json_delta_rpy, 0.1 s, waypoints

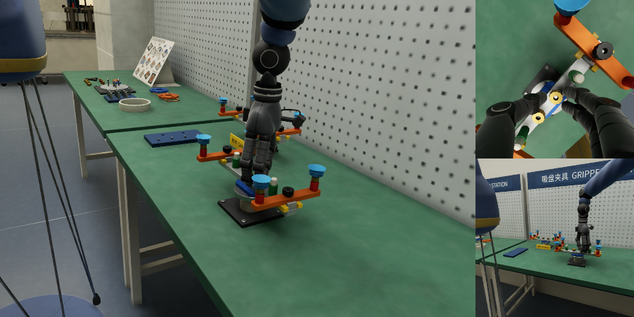R 568 -436 107, 0 0 -100, -79 -61 0, 27, tips 0 -25 177, 15 24 178, -15 24 178. Base. Camera 152 -1046 446, 46 80 -38, 88 -48 6

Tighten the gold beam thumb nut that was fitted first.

{"arm": {"position": {"x": 0.2, "y": 0.1, "z": 0.0}, "rotation": {"roll": 0.0, "pitch": 0.0, "yaw": -0.2}, "grip": 0.16, "thumb": {"thumb_x": 0.0, "thumb_y": 2.5, "thumb_z": 0.0}, "index": {"index_x": 0.0, "index_y": -1.9, "index_z": 0.0}, "middle": {"middle_x": 0.0, "middle_y": -1.9, "middle_z": 0.0}}, "base": {"forward": 0.0, "left": -0.1, "turn_left": 0.0}}
